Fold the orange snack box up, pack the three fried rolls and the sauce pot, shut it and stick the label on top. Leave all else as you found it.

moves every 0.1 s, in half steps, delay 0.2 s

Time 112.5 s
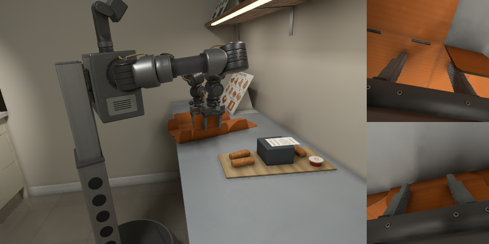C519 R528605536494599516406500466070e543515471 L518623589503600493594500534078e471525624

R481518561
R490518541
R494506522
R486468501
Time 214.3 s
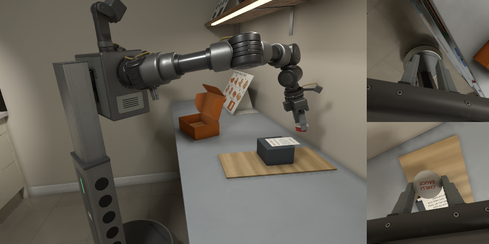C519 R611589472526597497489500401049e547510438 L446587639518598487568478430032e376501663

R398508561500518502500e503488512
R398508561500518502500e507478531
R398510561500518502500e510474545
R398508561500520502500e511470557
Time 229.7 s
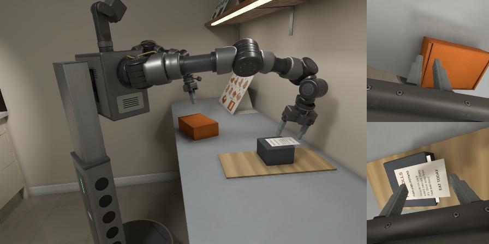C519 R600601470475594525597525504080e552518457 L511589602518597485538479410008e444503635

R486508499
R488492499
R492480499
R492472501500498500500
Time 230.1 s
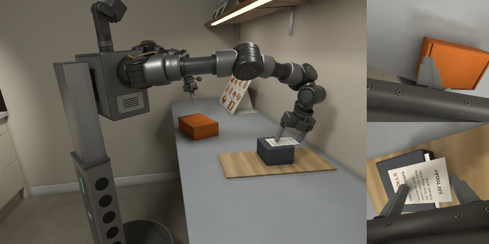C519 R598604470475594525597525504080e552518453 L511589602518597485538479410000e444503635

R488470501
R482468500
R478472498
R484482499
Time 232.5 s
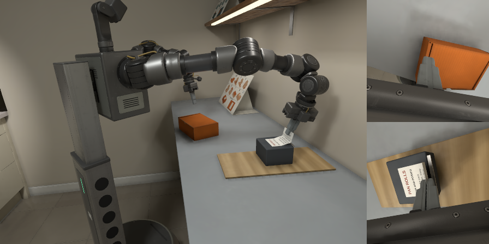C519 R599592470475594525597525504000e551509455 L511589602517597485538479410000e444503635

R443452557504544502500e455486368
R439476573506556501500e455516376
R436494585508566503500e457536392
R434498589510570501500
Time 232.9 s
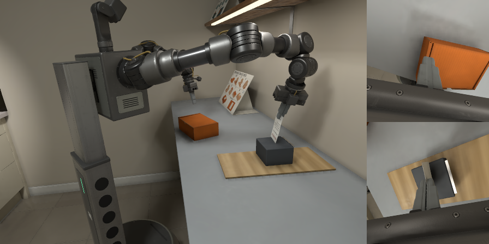C519 R589578478481593532595525483000e543505431 L510589602518597485538479410000e444503635

R434498591510568503500
R432498588512568503500
R434500587512568503500
R434502585510568503500
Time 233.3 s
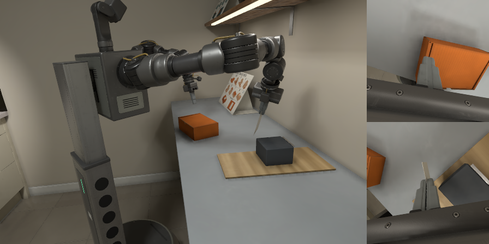C519 R576577496499591542577527443000e538512419 L511589602518597485538479410000e444503635

R435502583510566503500
R432502585510568503500
R433502581506568505500e546462600
R435500583504568504500e550436645
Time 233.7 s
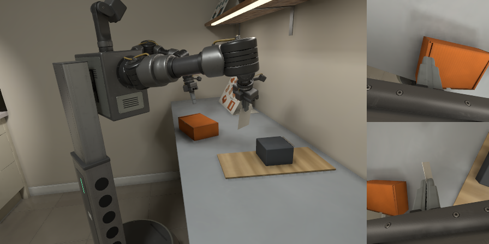C519 R565578510516588544547532418000e539512421 L511589602518597485538479410000e444503635

R437500579502566504500e538418682
R435502579499568506500e515402718
R433500579499568506500e484396733 L509502491498500502500
R433500577499568506500e448402730 L524506472497502506500
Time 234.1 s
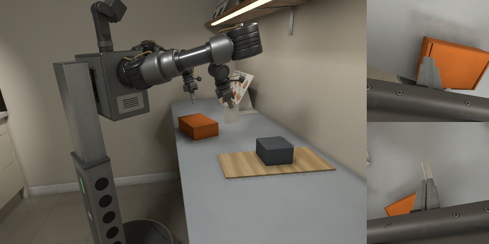C519 R549578529535588532498535406000e549495461 L511589602517597485538479410000e444503635

R431500574504570502500e427426715 L538508455497504510500
R434502573508568501500e407446693 L543510447495504512500
R434502571510566497500e395460670 L536508459497504508500
R432502572512566495500e391476649 L518504479498502504500
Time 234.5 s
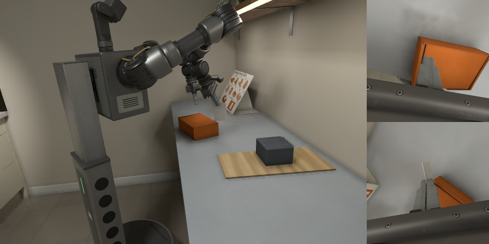C519 R536578545544589514454536419000e535479505 L516591596512598483537479410000e452505625

R427502574513566493500e382486632
R427500576513566493500e388498613
R443500557510552495500e419508577
R472502528506528499500
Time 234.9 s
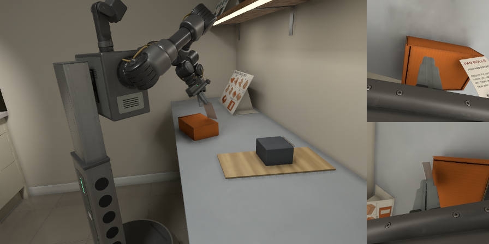C519 R524579558550586501427543446000e518475527 L520592592509598481537479409000e455506621

R496502504
L504500496502500500500
hold
hold
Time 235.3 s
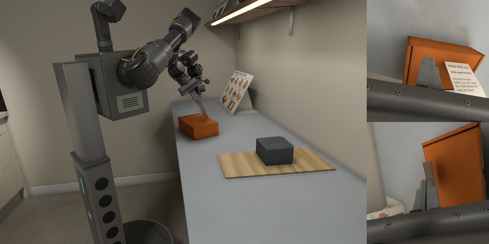C519 R516579565551585493418547467000e507477537 L520592592509598481537479409000e455506621

hold
L498500502
R500498500 L498500502
hold
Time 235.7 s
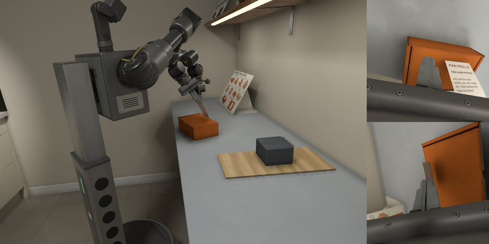C519 R516579566551585493418547467000e507476537 L519592592509598481537479409000e455506621

hold
hold
R494520497
R490540495
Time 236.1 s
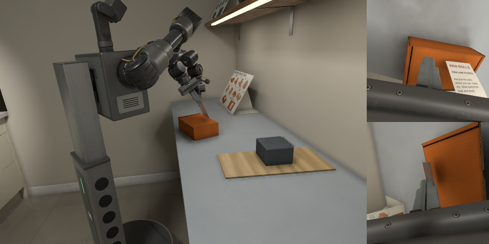C519 R516579566551585493418547467000e507476537 L519592593509598482537479409000e455506622

R479546490
R469542487 L501500494
R467544487 L505510464
R469544487 L510518431
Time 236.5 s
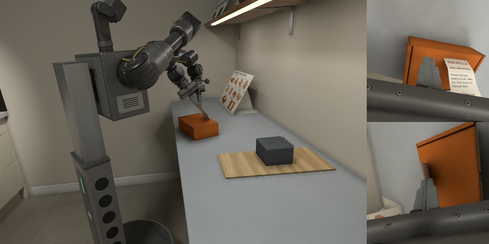C519 R513586564551586493418547467000e506483542 L519592593509598482537479409000e455506621

R479538490 L514524411
R489530493 L514528409
R494518495 L511540423
L507550440
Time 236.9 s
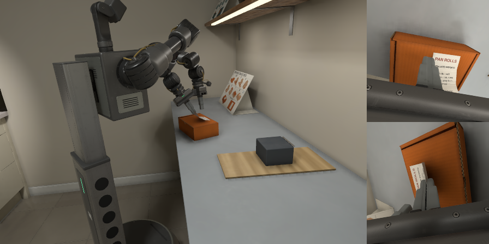C519 R508594562552585493418547467000e504490546 L521595579509598481537479409000e461510613

L501544466
L499528488
L500512500
hold
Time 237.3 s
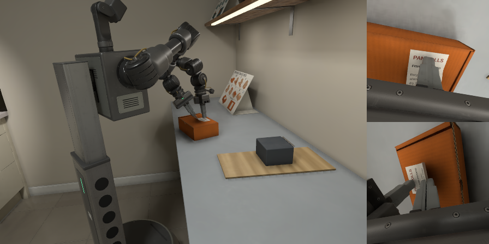C519 R507596562551585493418547467000e504490547 L522604568509598482537480409000e464516607

R498500502500500500500
hold
hold
R500498500500500500518
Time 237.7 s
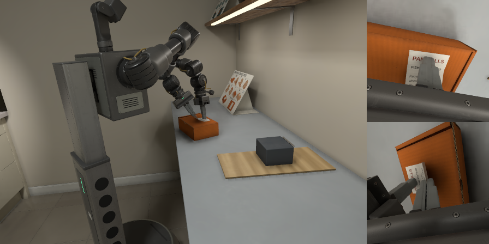C519 R507596562552585493418547467000e504490547 L522604568509598482537480409000e464516607

hold
hold
hold
R498494502
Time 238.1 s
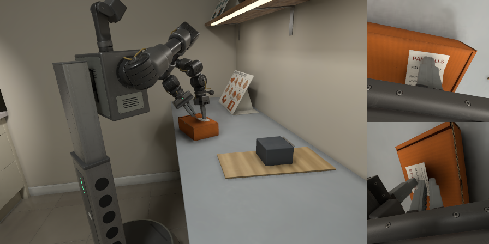C519 R507596562552585493418547467018e504490547 L522604568509598482537479409000e464516607

R490482503
R487470491498500504500e493468489
R493462467493500507500
R507468442489502513500
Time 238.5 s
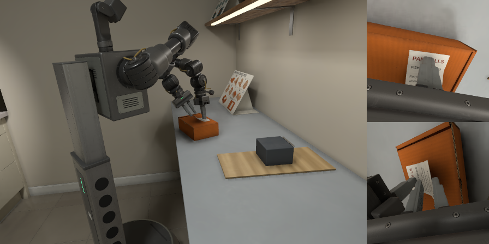C519 R505593562552585493418547467018e503487546 L522604568509598482537479409000e464516607

R523484424485502517500
R534496413482502519500 L494498499
R536500409482502519500 L484480495
R534498411482502521500e569490426 L467476487
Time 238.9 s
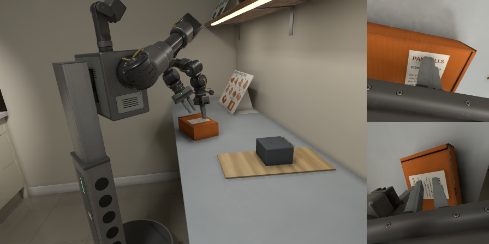C519 R508588549544589485414536464018e514482535 L522604568510598482537479409000e464516608

R532494410482502521500 L448490479
R524494430487502515500 L448512479
R513498463 L471526489
L494524497
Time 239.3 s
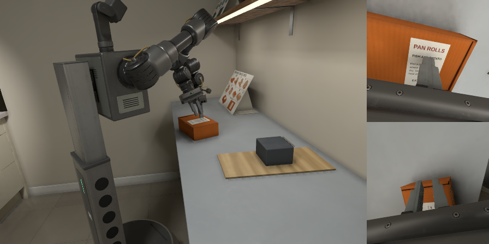C519 R515587531530592474410519462018e527480520 L515602565510598482537479409000e461514613

R500500502498500500500 L500514502
L496498502
L488480499
L473474490
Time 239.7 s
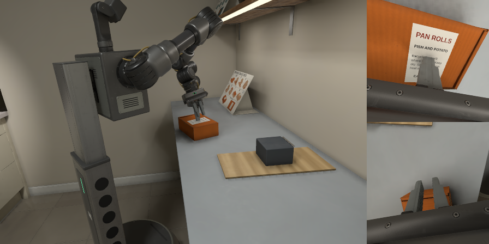C519 R515587529529592472409517462018e527480520 L513605564510598481537479409000e461516613

R500500500 L454488480e491486515
L452512480
L471528489
L492528497
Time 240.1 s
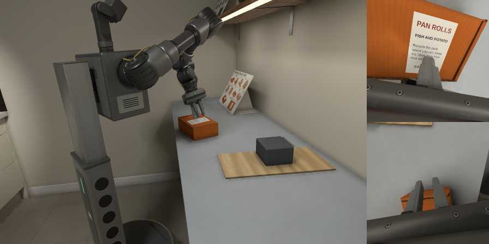C519 R516587529529592472409517462018e527480520 L506602561509598482537479409000e459514616

L502516500
L502500500
L502484500
L502476500
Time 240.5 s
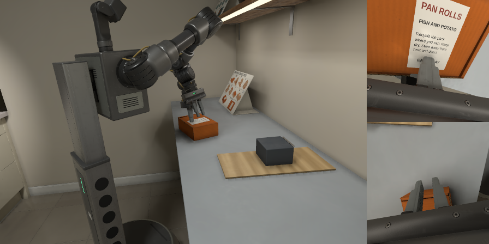C519 R515587529529592472409517462018e527480520 L504605561510598482537479409000e459516617

L500480500
hold
hold
hold
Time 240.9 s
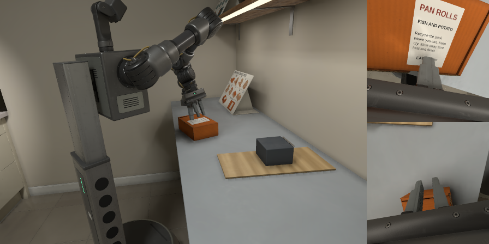C519 R516587529529592472409517462018e527480520 L504602561509598482537479409000e459513617

hold
hold
R500500500 L500500498
R502500498 L502500496
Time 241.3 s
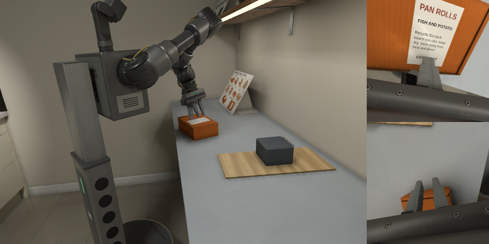C519 R516587529529592472409517462018e527480520 L504602561509598482537479409000e459513617

hold
hold
hold
hold
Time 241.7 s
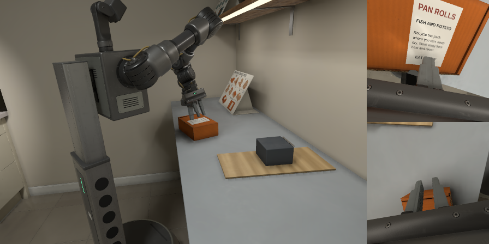C519 R516587528529592472409517462018e528480519 L504602560509598482537479409000e459513616

R498500500500500500540 L494468518500500500540
R498500500500500500540 L489440539500500498540
R498500500500500500540 L482444567502500498540
R498498502500500500540 L474470588502500498540
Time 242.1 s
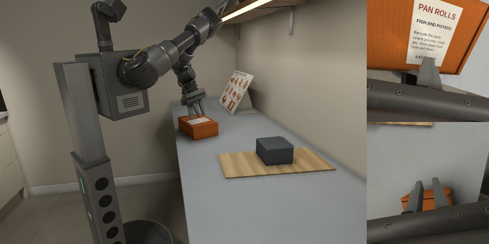C519 R516588528529592472409517462018e528480519 L504598562510598482537479409000e457509620

R500500502500500500536 L471482600502500498540
L471486602502500498539
L471486600504500500500e441478559
L471486600504498500500e441476551
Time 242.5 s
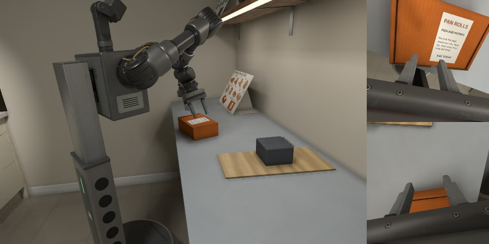C519 R516588528529592472409517462069e528480519 L499591580511598483536480409052e446505633

L471484598504498498500
L474486596
L479490578502500498500
L485492559
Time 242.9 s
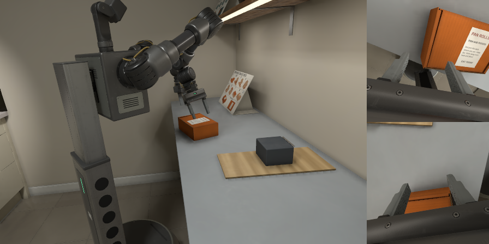C519 R516588528529592472409517462069e528480519 L493588601512598486537482409070e433501644

L491496529
L497498510
hold
hold
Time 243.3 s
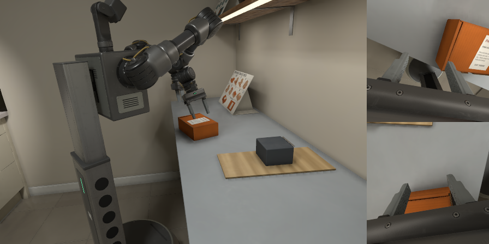C519 R516588529529592472409517462069e528480519 L490587611513598486537482409070e428501647

hold
hold
hold
hold
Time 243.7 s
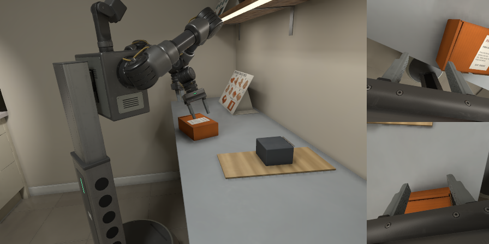C519 R516588528529592472409517462069e528480519 L490587611513598486537482409070e428501647

hold
hold
hold
hold
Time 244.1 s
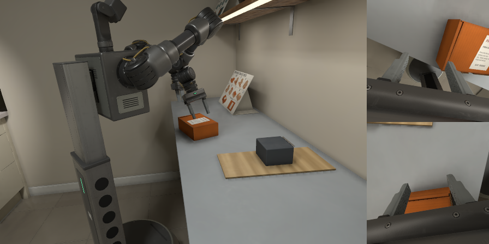C519 R516588528529592472409517462069e528480519 L490587611513598486537482409070e428501647

hold
hold
hold
hold
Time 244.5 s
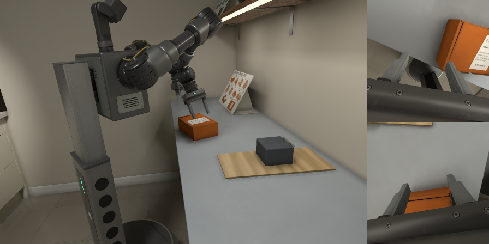C519 R516588528529592472409517462069e528480519 L490587611513598486537482409070e429500647

done
